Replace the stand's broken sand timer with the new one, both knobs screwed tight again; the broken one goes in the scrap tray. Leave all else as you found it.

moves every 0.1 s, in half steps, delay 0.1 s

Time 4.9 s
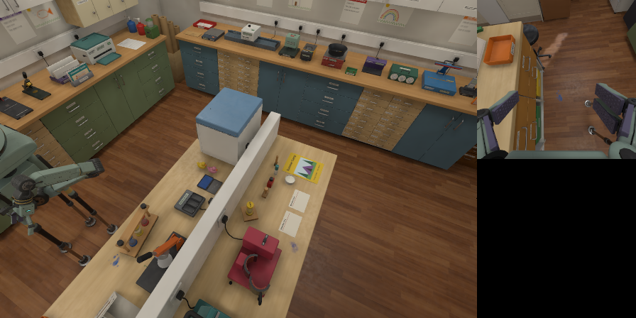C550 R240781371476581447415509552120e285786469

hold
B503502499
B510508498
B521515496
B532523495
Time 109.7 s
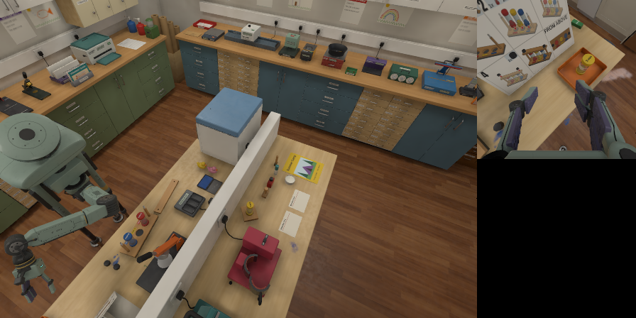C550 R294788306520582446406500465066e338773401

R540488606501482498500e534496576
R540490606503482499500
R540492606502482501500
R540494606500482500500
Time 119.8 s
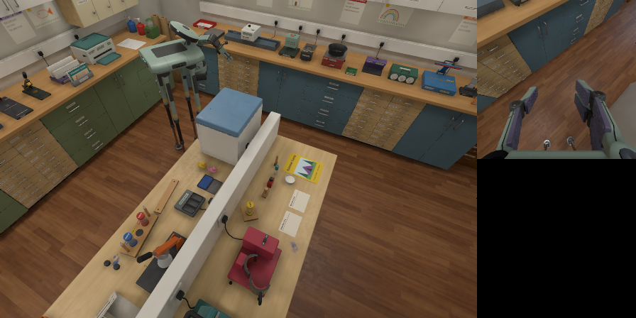C550 R484783799558579522535500406066e401776851

B555505466
B559505463
B563505461
B566505459
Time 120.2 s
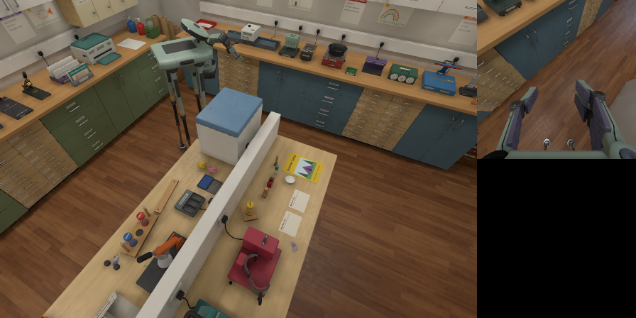C550 R508783800560579516526500403066e431776860

B569505457
B570506456
B572506455
B575506453
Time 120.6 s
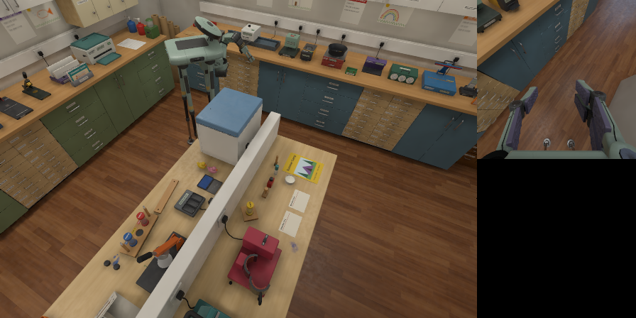C550 R538783798561579508514500401066e470776867

B575506454
B577506452
B578506452
B576506453
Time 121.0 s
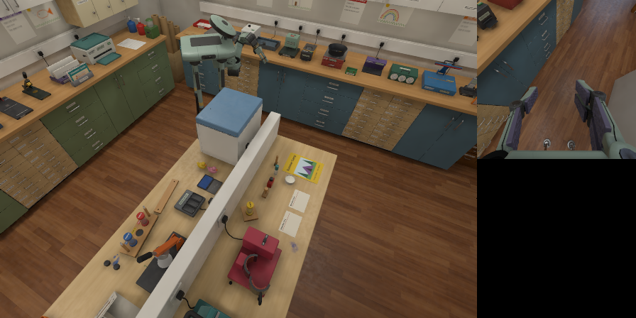C550 R571783791562579500500500400066e513776870

B576506452
B574506453
B574506454
B574506454
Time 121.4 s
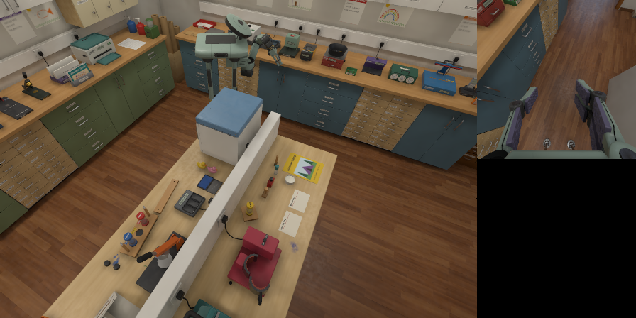C550 R604783780561579491486500401066e556776866

B572506456
B569505457
B566505459
B563505460
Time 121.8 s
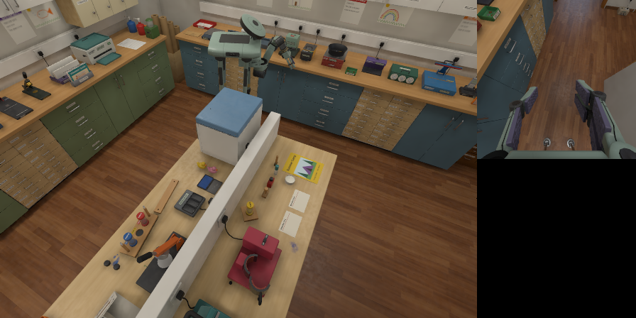C550 R633783766559579483473500404066e597776856

B561506462
B557505465
B554505467
B550505468
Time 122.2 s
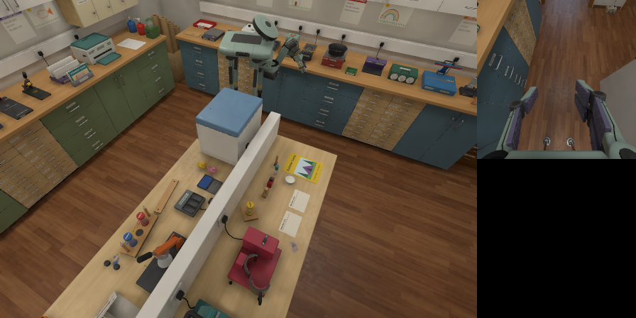C550 R655783750557579477462500407066e630776845

B544505472
B541504475
B536503478
B531503481
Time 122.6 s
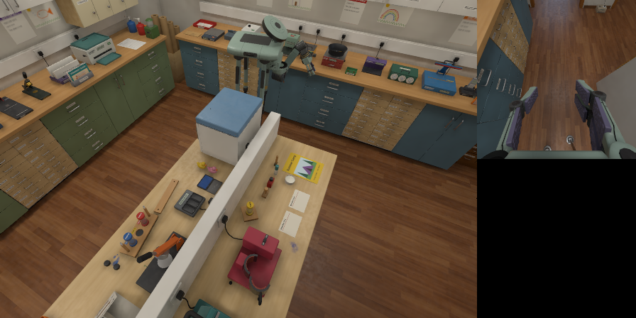C550 R671783737555579472455500411066e654776833

B526503484
B521503486
B515502490
B510501493
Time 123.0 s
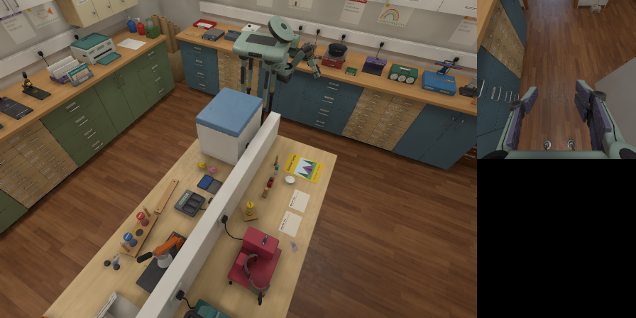C550 R680783728553579469450500413066e668776825

B505500497
hold
hold
hold
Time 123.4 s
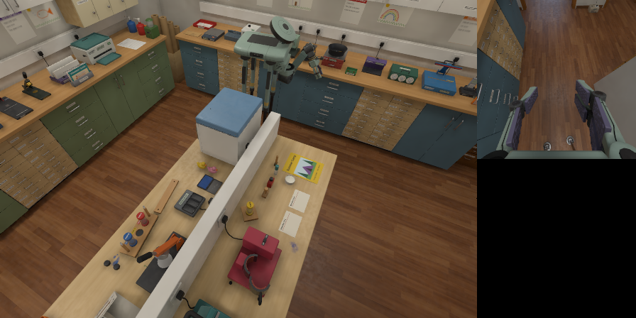C550 R682783726553579468449500414066e671776823

B502500499
B506501498
B512501496
B517502494
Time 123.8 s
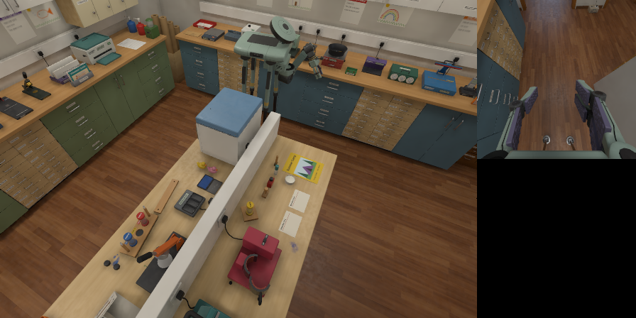C550 R682783726553579468449500414066e672776823

B523502492
B528503490
B533503488
B537504486
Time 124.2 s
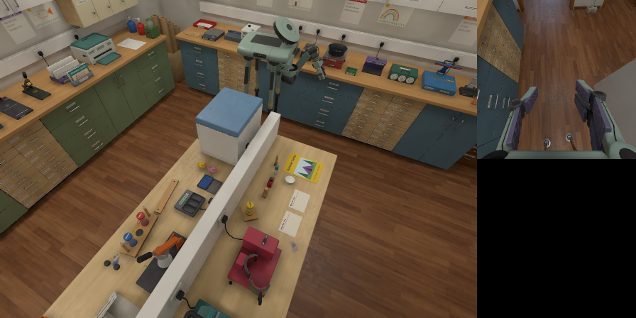C550 R690783721552579467447500415066e682776818

B542504484
B547504483
B551504482
B555505480
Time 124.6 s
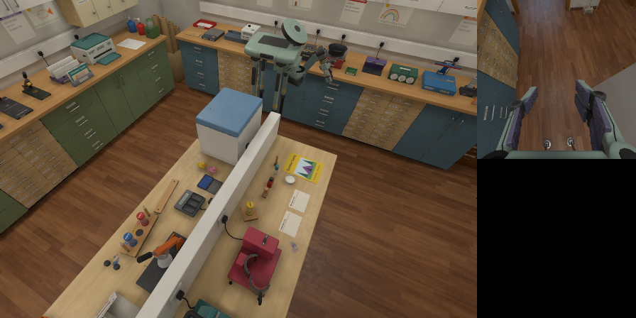C550 R704783710551579465443500418066e700776808

B559505478
B562505478
B566506476
B569506475
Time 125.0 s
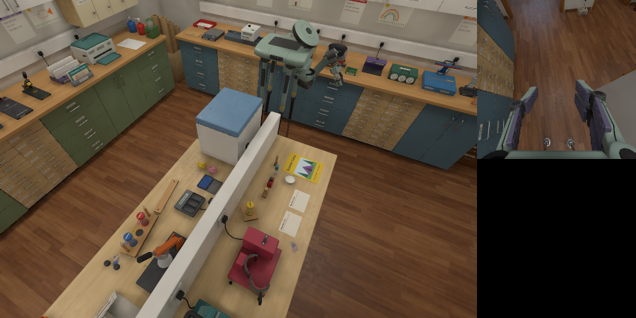C550 R723783695548579462438500421066e725776792

B570506475
B573506474
B574506473
B576506472
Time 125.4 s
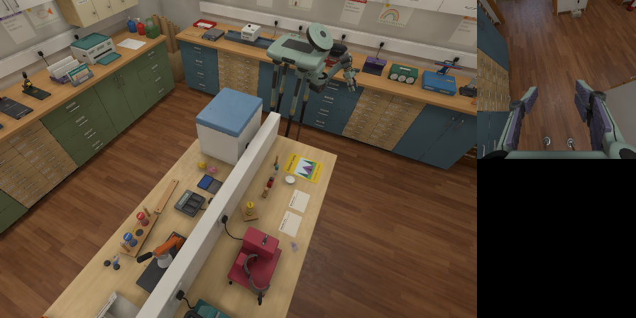C550 R744783675546579458433500426066e754776772

B575506472
B576506472
B576506472
B577507472
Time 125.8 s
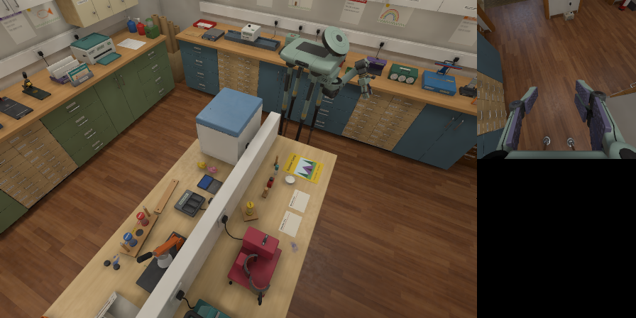C550 R766783651542579455427500432066e783776747

B575506473
B574506474
B572506474
B571506474
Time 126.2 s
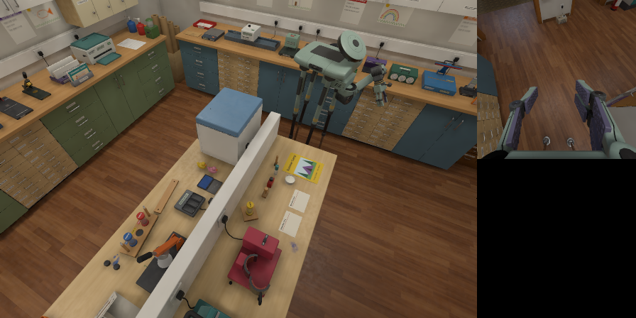C550 R785783625538579451421500438066e810776719

B568506475
B566506476
B563505477
B559505479
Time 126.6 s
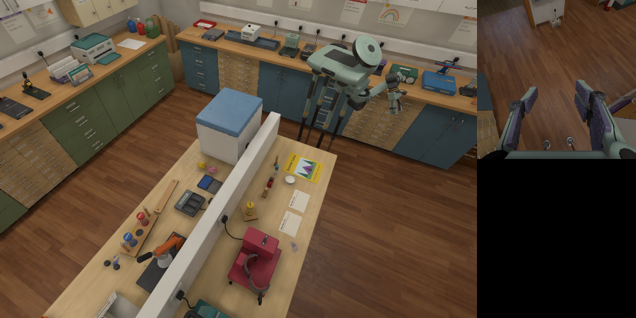C550 R801783601534579449417500444066e833776693

B556505480
B552505481
B547504483
B542504484
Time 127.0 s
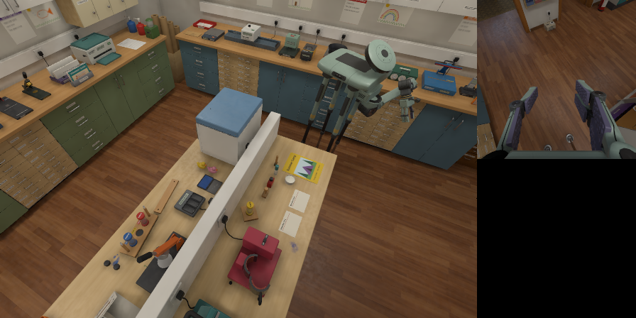C550 R813783579531579447414500449066e850776670

B539504486
B534503487
B529503489
B523502492
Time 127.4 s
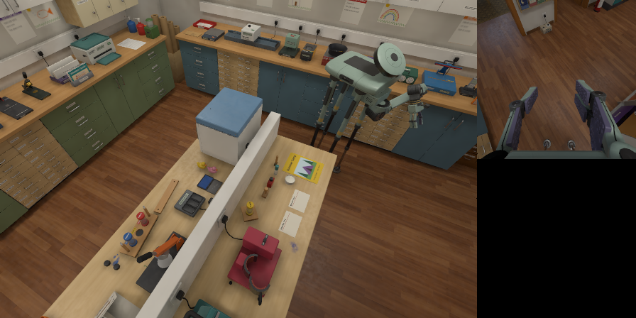C550 R821783565529579445412500453066e861776653

B518502494
B513501496
B507501497
hold
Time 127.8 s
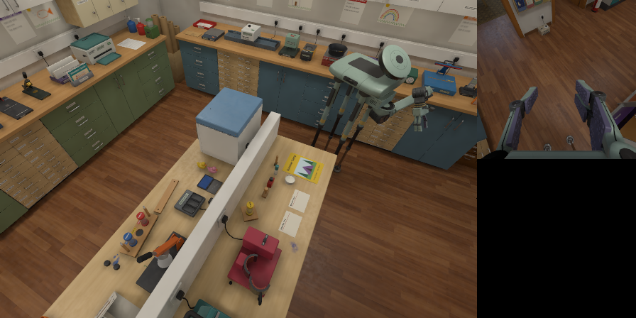C550 R824783557528579445411500455066e867776645

B504501495
B511503490
B518505485
B525506480
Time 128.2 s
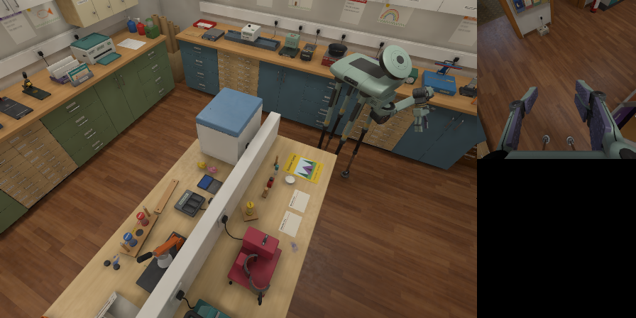C550 R824783555527578444410500456066e868776642

B531507474
B537509468
B542510463
B547511459
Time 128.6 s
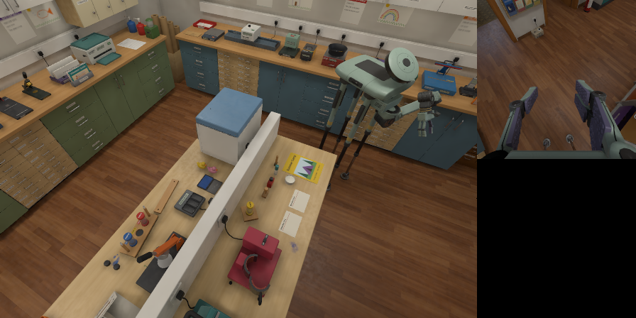C550 R825783542523579443407500463066e876776625

B552511455
B556512453
B560513449
B563514446
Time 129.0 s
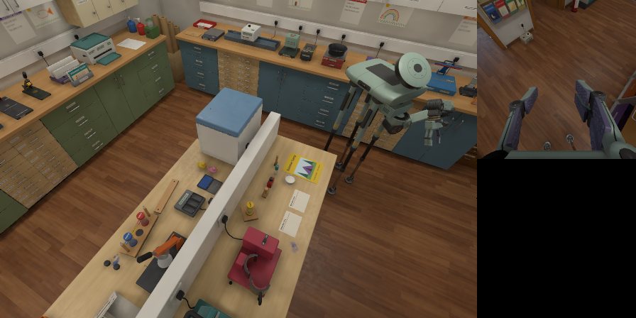C550 R825783519515579440403500475066e886776595

B567514442
B569514440
B571514439
B572515438
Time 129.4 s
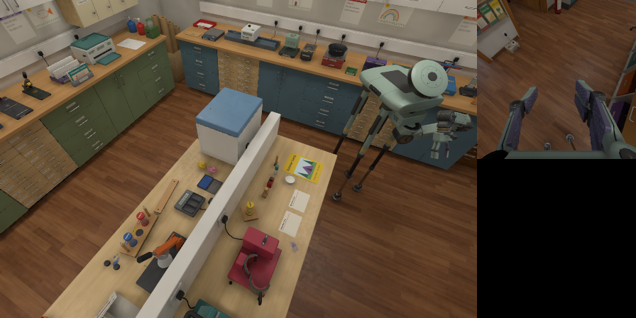C550 R820783489505579438400500491066e892776554

B573515437
B574515436
B575515436
B573515437
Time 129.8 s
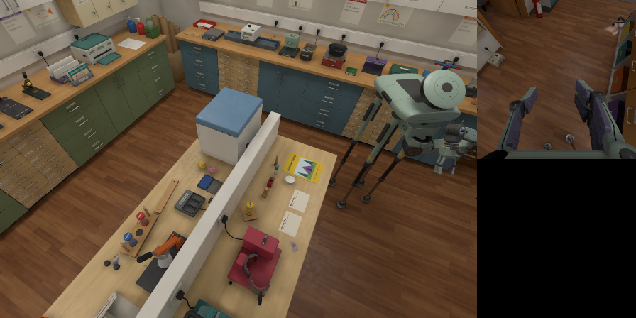C550 R809783458494579439400500510066e892776508

B571515439
B569515441
B566514443
B564514444
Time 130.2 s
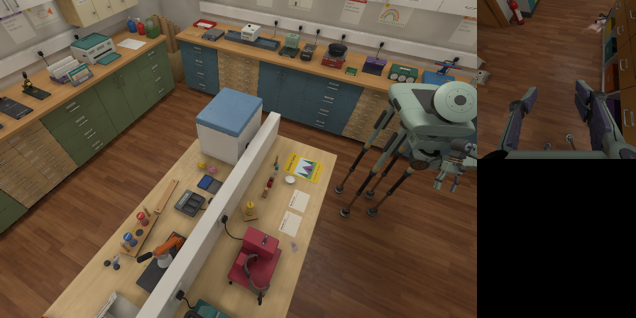C550 R792783430483579441404500528066e884776465

B560513448
B556512452
B552511455
B547511460
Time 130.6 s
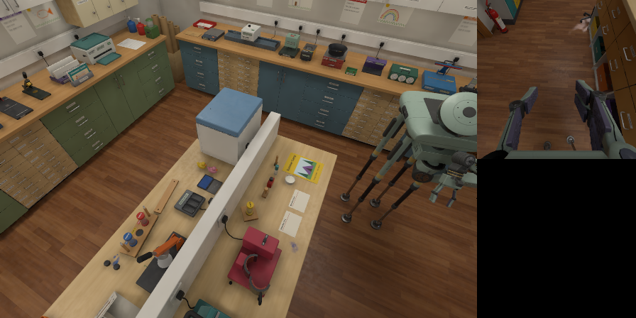C550 R774783409474579444409500542066e870776429

B542510463
B536509468
B530507474
B525506479
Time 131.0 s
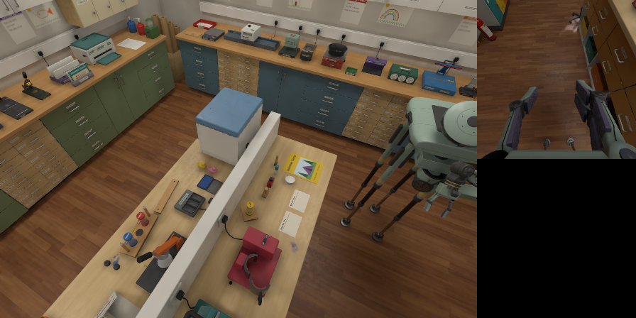C550 R760783395468579448415500552066e857776405

B519505484
B512503489
B505501495
B504501496
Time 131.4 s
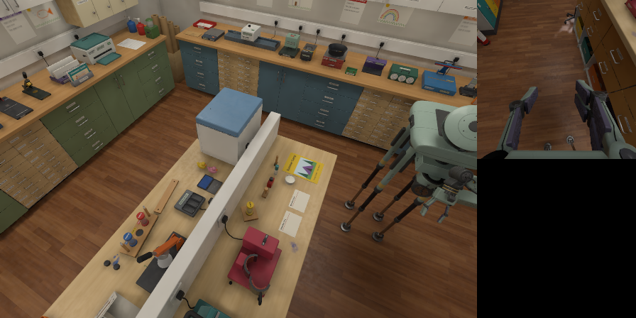C550 R753783390465579449417500556066e850776395

B509503490
B517505480
B526507470
B533509462
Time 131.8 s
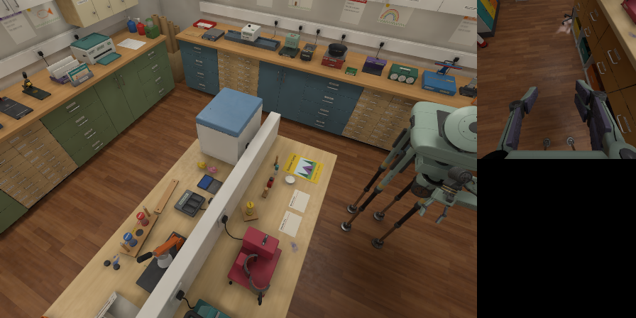C550 R749783388463579450419500559066e846776390

B540511455
B546512447
B552513441
B557514434
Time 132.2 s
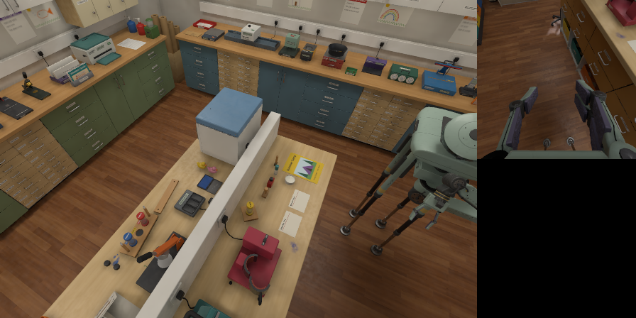C550 R731783381457579455427500569066e828776370

B562515429
B565515425
B569516420
B570516420
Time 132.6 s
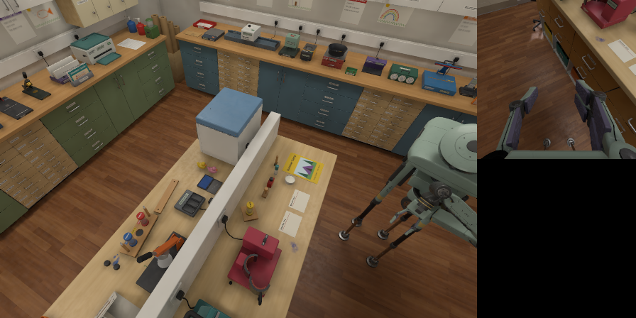C550 R701783375449579465443500582066e794776344

B570516420
B571516418
B571516418
B568516422
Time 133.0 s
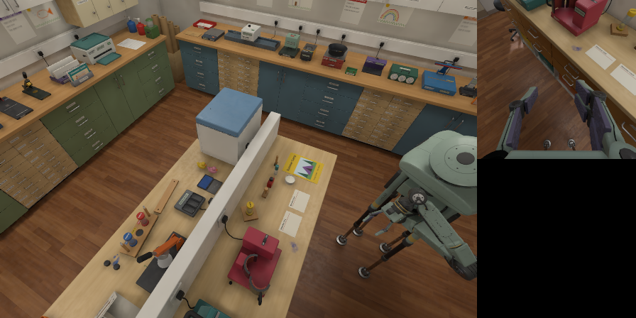C550 R666783376442579478464500593066e749776324

B565515425
B560514430
B556514435
B553513439
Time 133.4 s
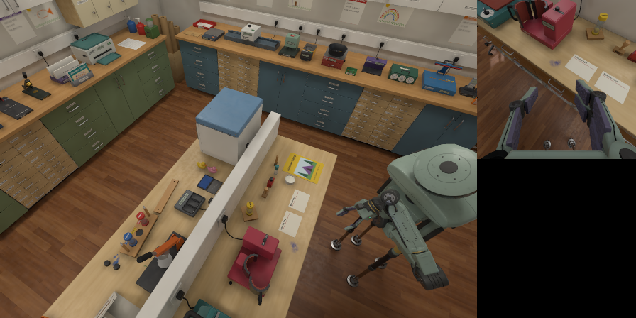C550 R634783384439579491485500599066e704776316

B547512446
B539510454
B532509462
B524507471
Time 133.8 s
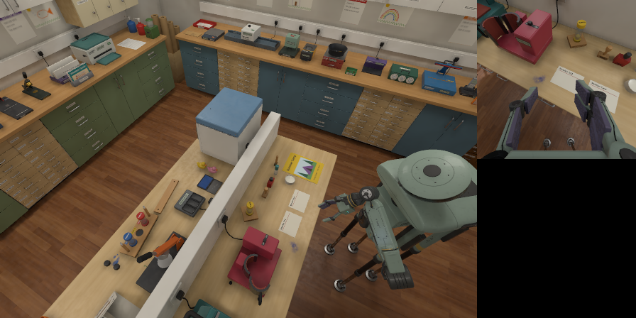C550 R613783395438579501502500600066e670776316

B517505481
B509503489
hold
hold
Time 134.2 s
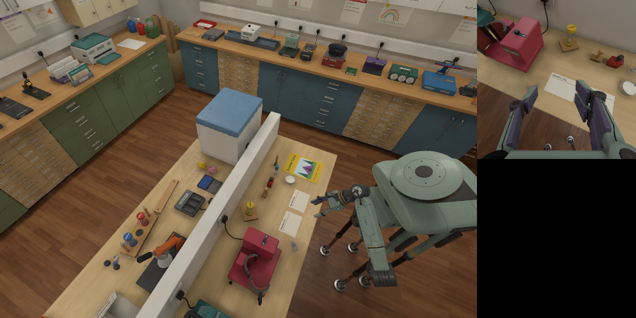C550 R605783400439579505508500600066e657776318

hold
hold
hold
hold
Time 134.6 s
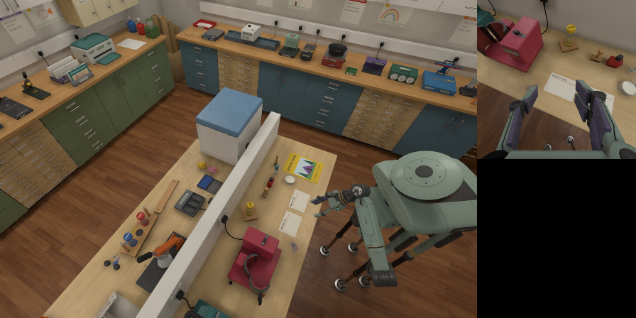C550 R605783400438579505508500600066e657776318

R485500505
R467500509
R440500519500502500500
R416502527500504500500
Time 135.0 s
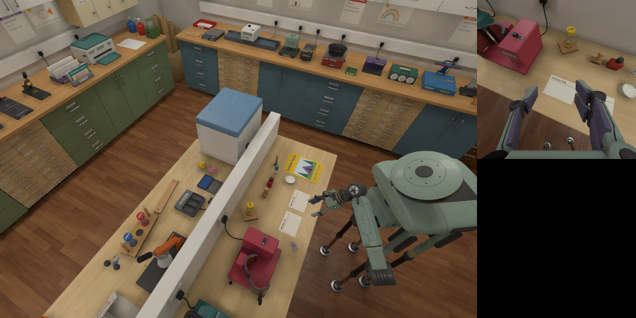C550 R600783401439579505508500600066e656775318

R399502532501504498500
R392504533
R390506533500502500500e435488538
R390506533499504502500e434494540
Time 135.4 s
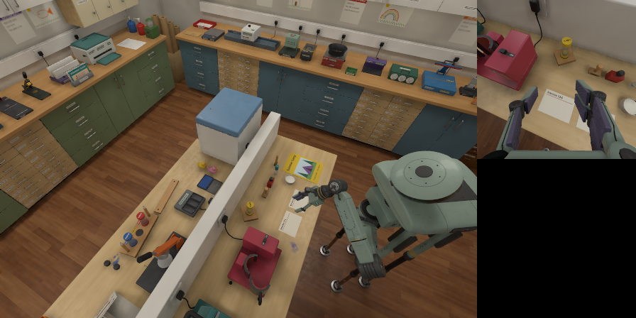C550 R579784408440580507510500599066e645771324

R390508533499504502500e423512542
R392512533500504500500e416528544
R392520533e425524547
R390526534e436518547
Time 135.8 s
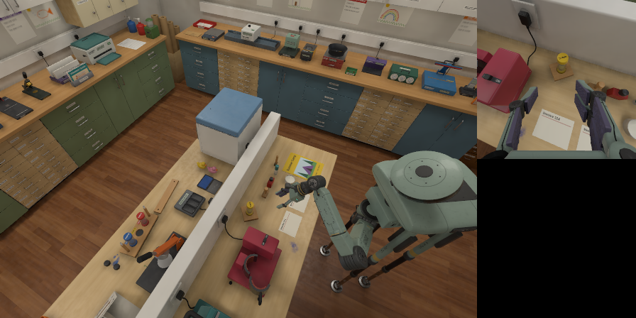C550 R556786415442581508513500599066e629772334

R395532532499502502500
R402542530499504502500
R414558526500504500500
R433564520502504501500
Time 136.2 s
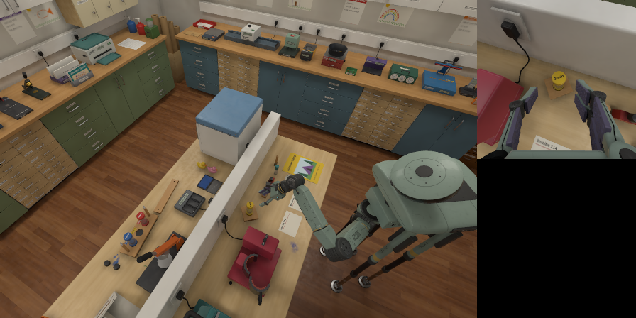C550 R534794421442581508515501599066e616776344

R457556514
R478540507
R492520504
hold
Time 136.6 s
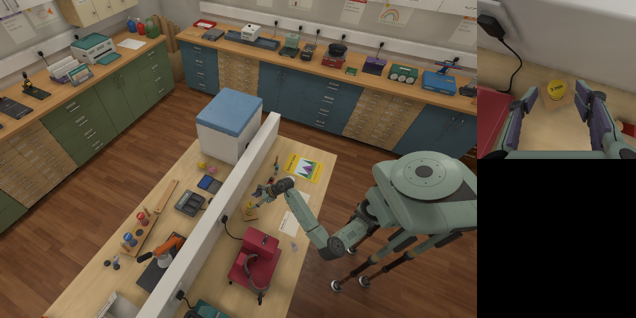C550 R526804424442581510516500599066e611781347

hold
hold
R496506501500500500496
R491514501
R482526502
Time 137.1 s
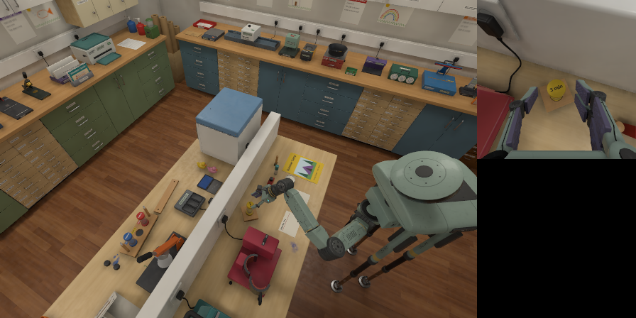C550 R526805424442581510516500599066e611782347

R477536504
R477540504
R482540502
R491534501
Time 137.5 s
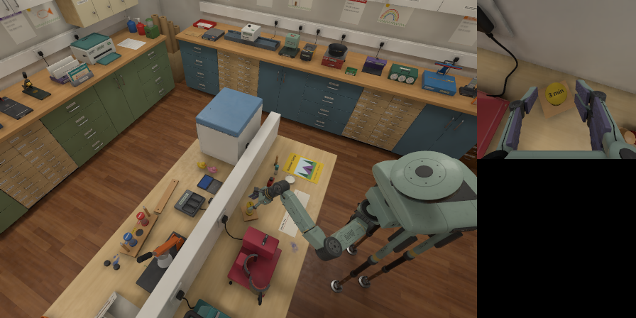C550 R522812425442581510516500599066e609785348

R497528501
R500518500
R501512498
R501506498
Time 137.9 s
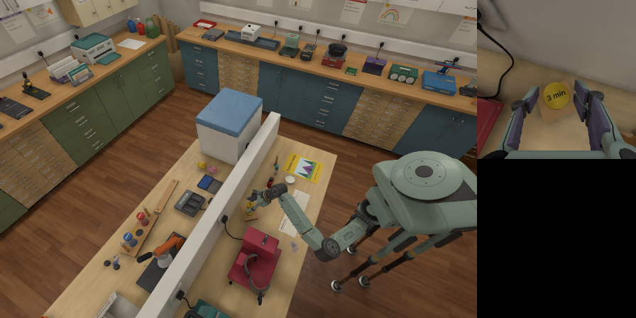C550 R521818425442581510516500599062e608788348

R500502500
hold
R500500500498500499474
R500500500
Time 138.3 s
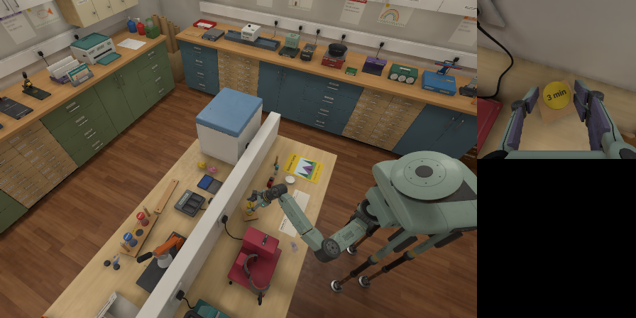C550 R521819425442581510516500599062e608789347

hold
hold
hold
hold
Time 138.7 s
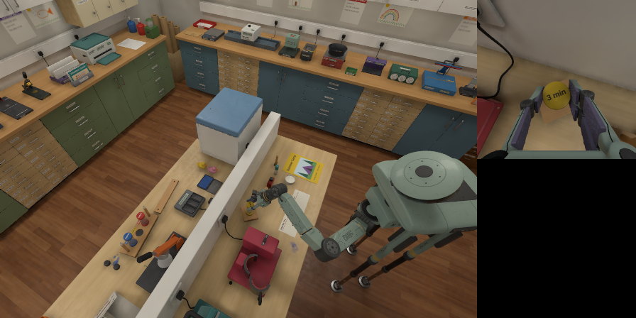C550 R521819425442581509516501599043e608788348

hold
hold
R500500500500500500490
hold
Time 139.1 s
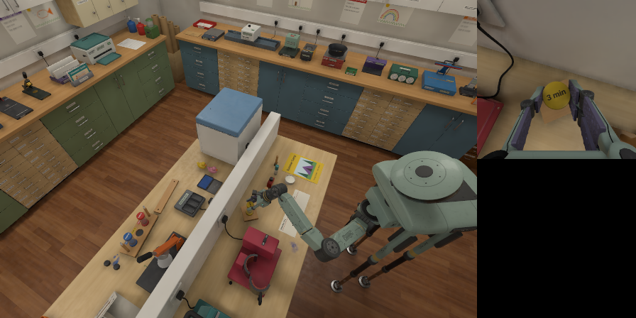C550 R521819425442581509516501599042e608788348

hold
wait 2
R500496500
R500490500
R502476501
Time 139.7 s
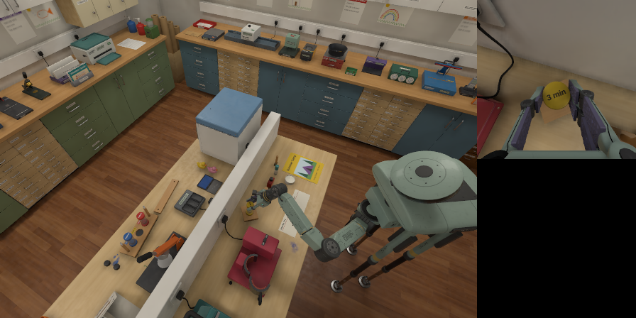C550 R521818425442581509516501599042e608788348

R504462499
R517442495
R533426491
R556422486
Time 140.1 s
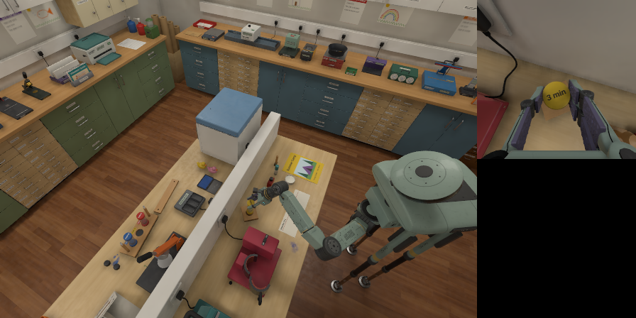C550 R522811424442581509516500599042e609785348

R577428481
R594442477500502500500e545478459
R601458475
R604470476501500498500
